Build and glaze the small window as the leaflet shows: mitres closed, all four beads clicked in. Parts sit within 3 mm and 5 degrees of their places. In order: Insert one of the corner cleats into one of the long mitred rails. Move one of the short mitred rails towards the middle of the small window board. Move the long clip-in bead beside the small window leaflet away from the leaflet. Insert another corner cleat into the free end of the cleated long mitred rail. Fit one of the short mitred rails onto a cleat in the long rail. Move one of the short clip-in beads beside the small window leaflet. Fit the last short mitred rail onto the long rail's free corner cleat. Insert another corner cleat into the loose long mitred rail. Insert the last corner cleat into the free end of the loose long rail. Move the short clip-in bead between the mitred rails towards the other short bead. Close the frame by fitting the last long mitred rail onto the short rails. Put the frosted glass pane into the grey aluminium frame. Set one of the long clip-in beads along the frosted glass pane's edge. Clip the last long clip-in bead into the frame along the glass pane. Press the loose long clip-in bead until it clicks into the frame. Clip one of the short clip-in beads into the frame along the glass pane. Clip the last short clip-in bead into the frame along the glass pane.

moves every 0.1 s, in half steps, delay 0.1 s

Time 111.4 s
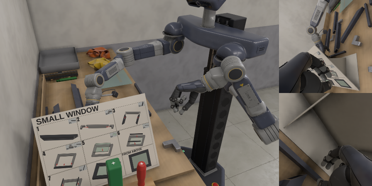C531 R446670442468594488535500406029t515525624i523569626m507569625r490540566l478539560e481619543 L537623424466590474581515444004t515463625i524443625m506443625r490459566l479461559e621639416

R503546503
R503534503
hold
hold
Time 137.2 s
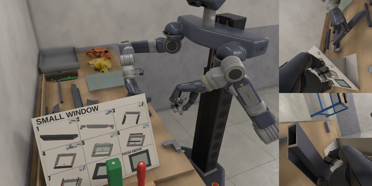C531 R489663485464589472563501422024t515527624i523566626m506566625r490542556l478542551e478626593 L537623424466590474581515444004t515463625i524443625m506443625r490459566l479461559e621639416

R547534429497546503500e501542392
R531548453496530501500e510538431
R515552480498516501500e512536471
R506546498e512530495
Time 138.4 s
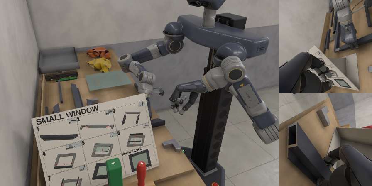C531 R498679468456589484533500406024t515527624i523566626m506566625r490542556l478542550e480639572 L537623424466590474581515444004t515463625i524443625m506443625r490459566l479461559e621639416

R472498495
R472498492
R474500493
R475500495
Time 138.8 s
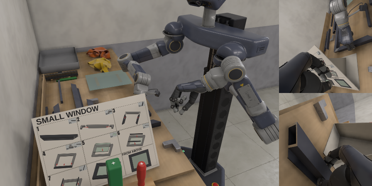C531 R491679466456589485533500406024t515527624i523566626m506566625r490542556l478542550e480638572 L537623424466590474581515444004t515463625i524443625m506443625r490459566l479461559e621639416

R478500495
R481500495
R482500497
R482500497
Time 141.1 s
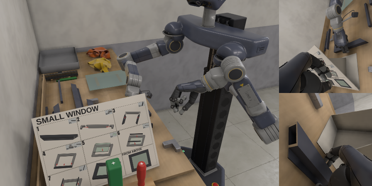C531 R483679463456589485533500406049t515515624i523581625m506578625r490540562l479539558e479637571 L537623424466590474581515444004t515463625i524443625m506443625r490459566l479461559e621639416

Ri500499500r500500502l500500501
Rr500500502
R503484503r500500502e493484498
R503456503
R500440503
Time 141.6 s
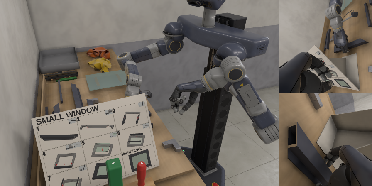C531 R483678464456589485533500406048t515515624i523579625m506578625r490540565l479539560e478635571 L537623424466590474581515444004t515463625i524443625m506443625r490459566l479461559e621639416

R500440503
R501454502
hold
hold
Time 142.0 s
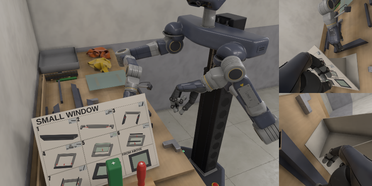C531 R483665463456589484533500406048t515515624i523579625m506578625r490540566l479539560e476629570 L537623424466590474581515444004t515463625i524443625m506443625r490459566l479461559e621639416

hold
R503498503
Re497488500
Re493470501
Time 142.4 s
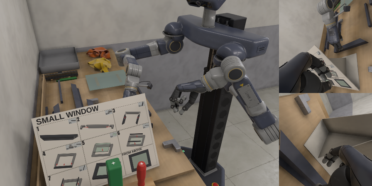C531 R483665463456589485533500406048t515515624i523579625m506578625r490540566l479539560e476629570 L537623424466590474581515444004t515463625i524443625m506443625r490459566l479461559e621639416

Re490452501
Re490442501
Re493440498
Re496454498
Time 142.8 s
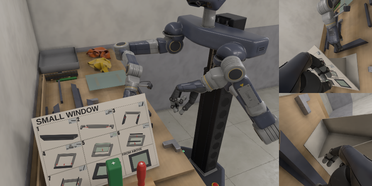C531 R483665463456589485533500406048t515515624i523579625m506578625r490540566l479539560e474616570 L537623424466590474581515444004t515463625i524443625m506443625r490459566l479461559e621639416

R500498503
hold
hold
hold
R507492536502486499500t500503500i500498500m500498500
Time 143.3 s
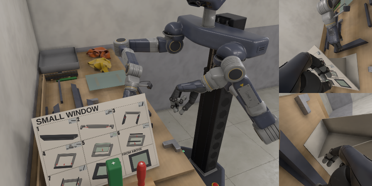C531 R483665463456589485533500406048t515515624i523579625m506578625r490540566l479539560e474613570 L537623424466590474581515444004t515463625i524443625m506443625r490459566l479461559e621639416

R512482571503468497500t500505500i500496500m500495500
R515476599502456496500i500495500
R518474615502448496500t500505500i500496500m500495500
R521476621503444495500t500504500i500496500m500495500
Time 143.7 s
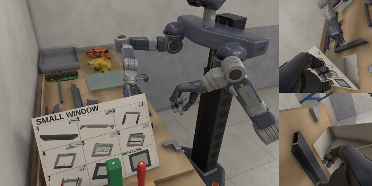C531 R485662476462590478552501414041t515519624i523575625m506574625r490540566l479539560e475613585 L537623424466590474581515444004t515463625i524443625m506443625r490459566l479461559e621639416

R523480621503442495500t500504500i500496500e538536596
R523486621503440495500t500501500i500501500m500499500e541532583
R522494623505440496500t501508499i500497500m500497499r500500499l500500499e541530568
R522502623506442498500t500502500i500498500m500499500r499500500l501500500e539524556
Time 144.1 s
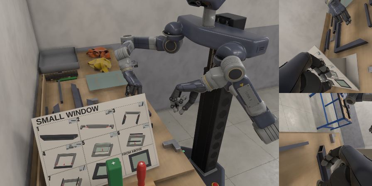C531 R490658506479591465586500449033t515523625i523572625m506570625r490540566l479539560e485622612 L537623425466590474581515444004t515463625i524443625m506443625r490459566l479461559e621639416

R522510623506442498500t500506499m500497500r500500499l500500499e538514552
R522518620506442498500t500498500m500501500r500500501l500500501e536506546
R521524618506442498500t500498500m500501500
R519528617507442499500e532502536
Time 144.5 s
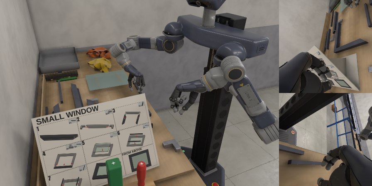C531 R494660529493592462599501484026t515527624i523569625m506568625r490540565l479539559e492624621 L537623425466590474581515444004t515463625i524443625m506443625r490459566l479461559e621639416

R520532611507446499500e528468537
R517528592507456499500e517442527
R514520567506468500500e511454517
R507510536503482500500e504478505
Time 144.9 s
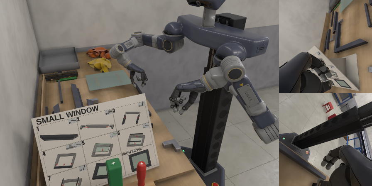C531 R498667552508593465597500523029t515525624i523569625m506569625r490540566l479539560e498619629 L537623425466590474581515444004t515463625i524443625m506443625r490459566l479461559e621639416

R503502513
hold
hold
hold
hold
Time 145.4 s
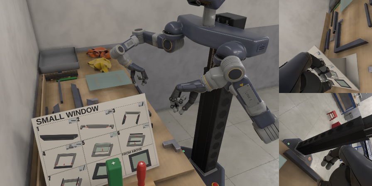C531 R499668557511594467595500530029t515525624i523569625m506569625r490540566l479539560e499616630 L537623425466590474581515444004t515463625i524443625m506443625r490459566l479461559e621639416

R503524500
R504546502501498502500
R503552503
R501544502e498520494
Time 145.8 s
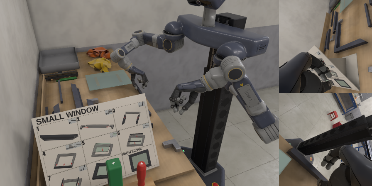C531 R499675557511594468595500531029t515525624i523569625m506569625r490540566l479539560e500619630 L537623425466590474581515444004t515463625i524443625m506443625r490459566l479461559e621639416

R503526500e497508497
R501506502500500500500
hold
hold
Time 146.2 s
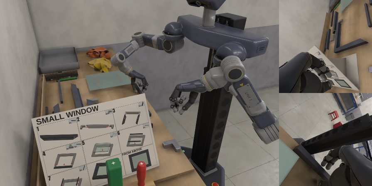C531 R499679557511594468595500531029t515525624i523569625m506569625r490540566l479539560e499622629 L537623425466590474581515444004t515463625i524443625m506443625r490459566l479461559e621639416

Rt500503500i500497500m500497500
Rt500504500i500496500m500496500
R503500500t500504500m500496500
Rt500504500i500496500m500496500
Rt500503500i500496500m500496500
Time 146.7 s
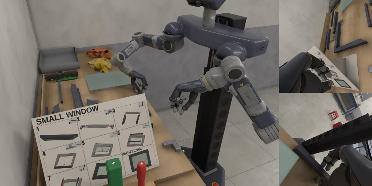C531 R499679557511594468595500531022t515529624i523565625m506565625r490540566l479539560e499622629 L537623425466590474581515444004t515463625i524443625m506443625r490459566l479461559e621639416

Rt500503500i500496500m500496500
Rt500503500i500496500m500496500
Rt500503500i500501500m500496500
Rt500504500m500496500
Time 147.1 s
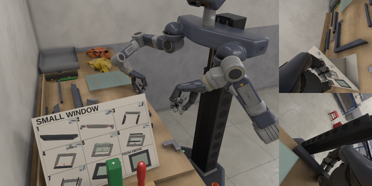C531 R499679557511594468595500531014t515532624i524562626m506560625r490540566l479539560e499622629 L537623425466590474581515444004t515463625i524443625m506443625r490459566l479461559e621639416

Rt500504500m500496500
Rt500504500m500501500
Rt500505498i500497499m500497498r500500499l500500499
Rt501512495i499493498m500494496r500500497l501500497
Rt502517493i499490497m499489495
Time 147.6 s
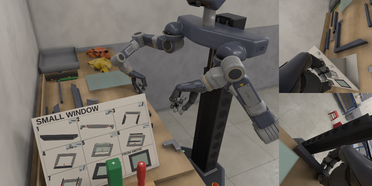C531 R499679557511594468595500531011t515535624i524563625m506559625r490540566l479539560e499622629 L537623425466590474581515444004t515463625i524443625m506443625r490459566l479461559e621639416

Rt501515494r500500497
Rt500513495i499490497r500500497l501500497
Rm500491496
Rt499513495r500500497
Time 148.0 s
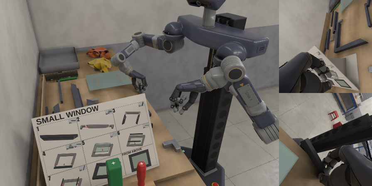C531 R499679557511594468595500531007t517538623i524562625m505558624r490540562l479539556e500622629 L537623425466590474581515444004t515463625i524443625m506443625r490459566l479461559e621639416

R498496501r500500497l500500498
R498474501
R497450497r500501497l500500498
R493438482500506500500e485472492
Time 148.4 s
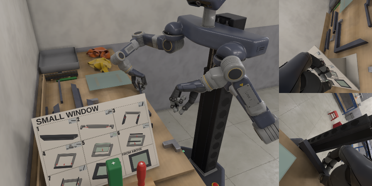C531 R499675557511594468595500531006t516537623i524561625m506558625r491540559l479539554e499621629 L537623425466590474581515444004t515463625i524443625m506443625r490459566l479461559e621639416

R485440460500516500500e475466482
R471454431500528500500t500514495i499493498r499501499l500501499e462478467
R459470407500536500500e451494447
R452476396500540500500e450498440
